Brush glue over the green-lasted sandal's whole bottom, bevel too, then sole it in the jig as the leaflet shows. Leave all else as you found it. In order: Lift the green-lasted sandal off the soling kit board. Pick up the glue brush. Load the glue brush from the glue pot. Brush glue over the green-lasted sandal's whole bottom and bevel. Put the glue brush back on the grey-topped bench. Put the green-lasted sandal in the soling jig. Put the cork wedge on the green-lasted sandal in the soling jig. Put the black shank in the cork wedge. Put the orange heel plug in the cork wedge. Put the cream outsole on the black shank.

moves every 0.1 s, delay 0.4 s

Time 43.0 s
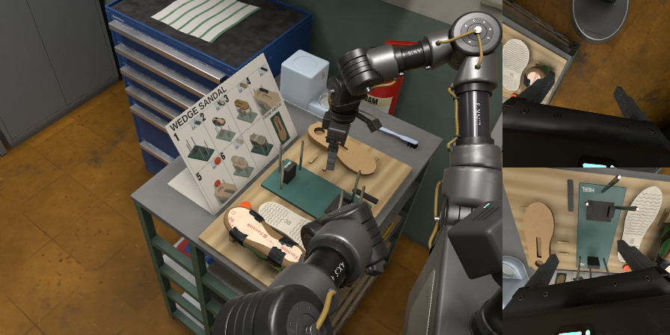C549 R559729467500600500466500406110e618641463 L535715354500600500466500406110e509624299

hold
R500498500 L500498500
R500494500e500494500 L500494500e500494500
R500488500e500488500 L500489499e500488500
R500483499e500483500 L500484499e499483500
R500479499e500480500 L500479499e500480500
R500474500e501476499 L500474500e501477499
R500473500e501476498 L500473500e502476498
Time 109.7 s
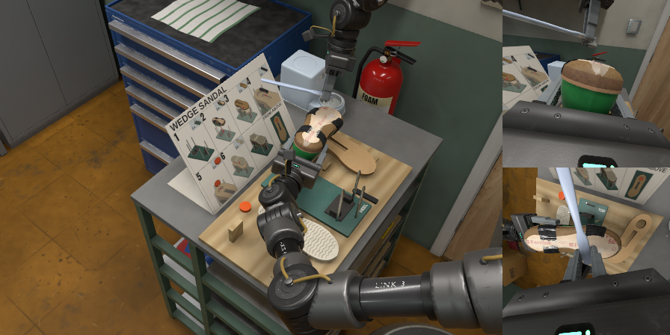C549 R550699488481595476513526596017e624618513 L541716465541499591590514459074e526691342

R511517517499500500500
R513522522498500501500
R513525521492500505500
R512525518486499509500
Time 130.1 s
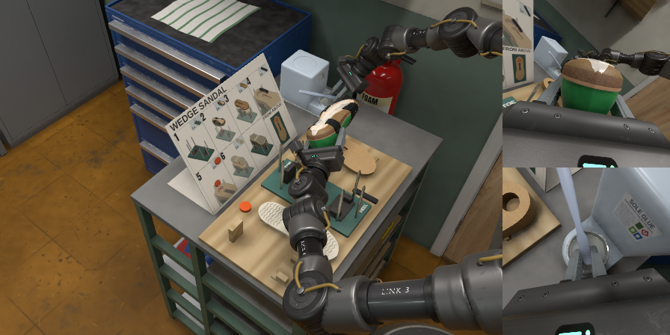C549 R571764564446584494460481590017e640671519 L553716473531502595585454473074e533701344

hold
hold
hold
R501499500
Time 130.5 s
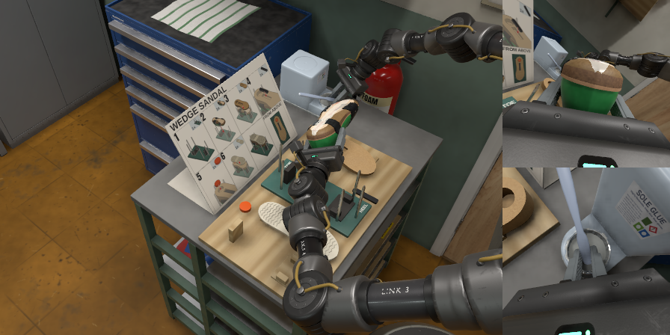C549 R571766564446584494460481590017e640673518 L553716473531502595585454473074e533701344

R501497500
R500494500
R500491500
R501489499
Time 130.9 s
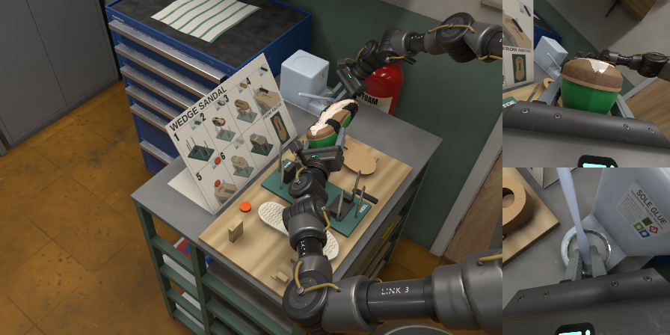C549 R571766563446584494460481590017e640673518 L553716473531502595585454473074e533701344

R501489499
R500488499
R500482500
R500475499
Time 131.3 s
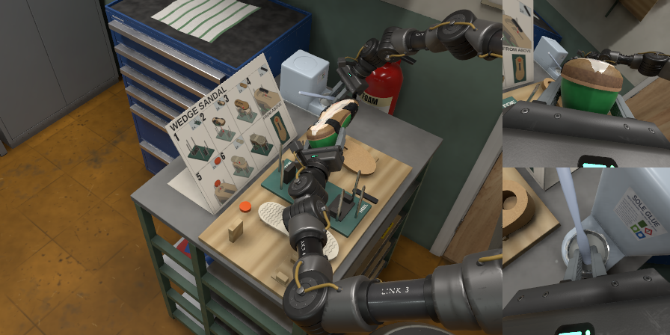C549 R571763564446584494460481590017e642670520 L553716473531502595585454473074e533701344

R501462496
R503452491500501500500
R506449482499502500500
R509452471499503499500
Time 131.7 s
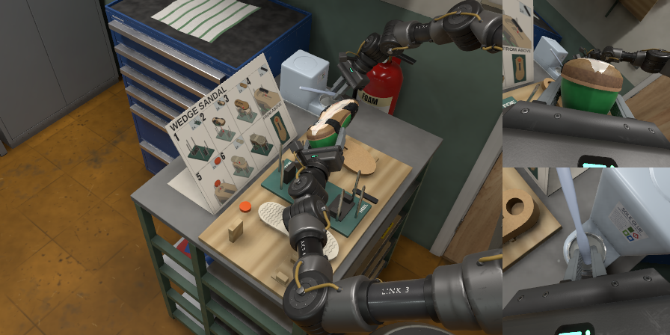C549 R571757564446584494460480590017e645663523 L553716473531502595585454473074e533701344

R512458464499505498500e535463506
R513461459498506498500
R514463458498506498500
R514463458498506498500
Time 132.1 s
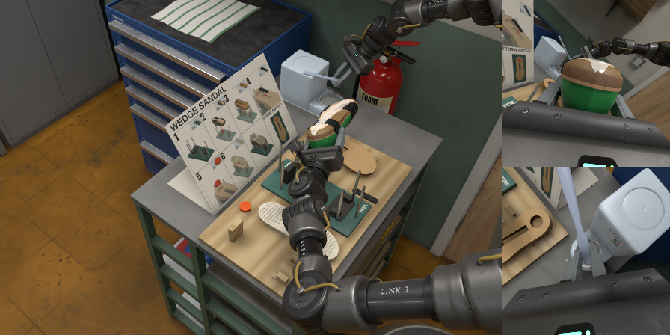C549 R573738558446584496463481591017e658645529 L553716473531502595585454473074e533701344

R513464458498506498500
R512464456498507498500
R509465455497508497500
R506467453496510497500
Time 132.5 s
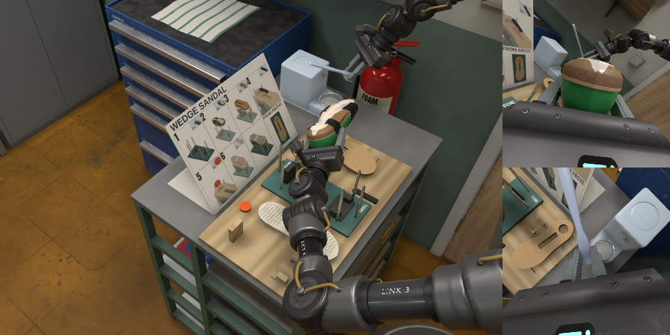C549 R579722542448585499470482594017e672634530 L553716473531502595585454473074e533701344

R501471452495512497500e487477497
R496475450494514497500e476474496
R488480449492516497500e462474494
R482486451491518497500e452475491
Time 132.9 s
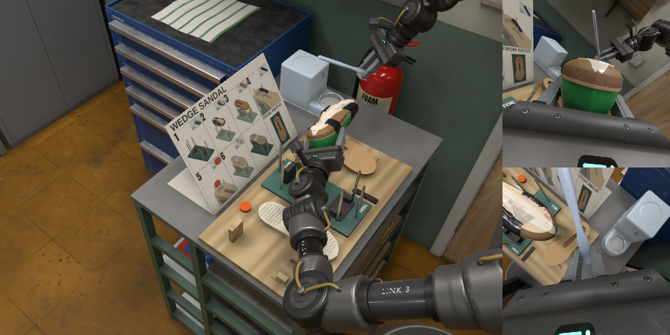C549 R583707524450587502480486597017e676627529 L553716473531502595585454473074e533701344

R478493457491518497500
R478498465492516498500
R483500476494512499500
R489501486496507500500
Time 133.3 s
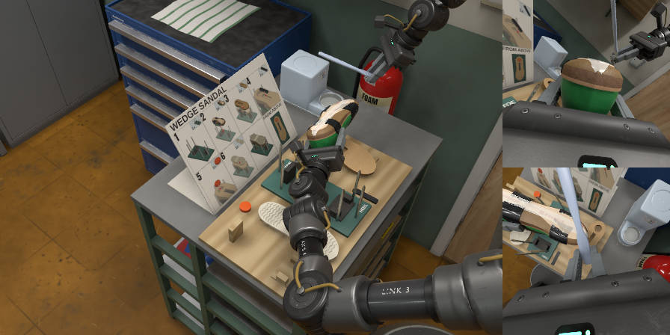C549 R581697503454589504502496600017e662617526 L553716473531502595585454473074e533701344

R496501494497503500500
R500500498
hold
hold
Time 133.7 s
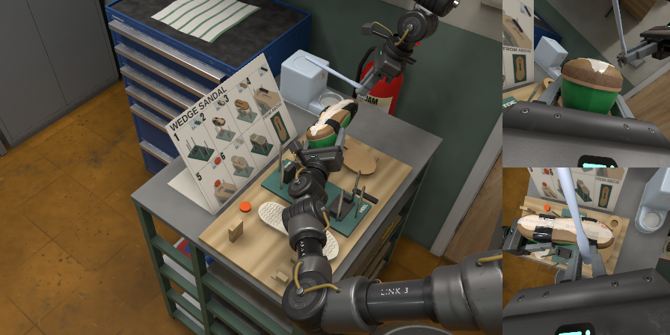C549 R572696490457590505522506597017e647613522 L553716473531501595585454473074e533701344

hold
hold
hold
hold
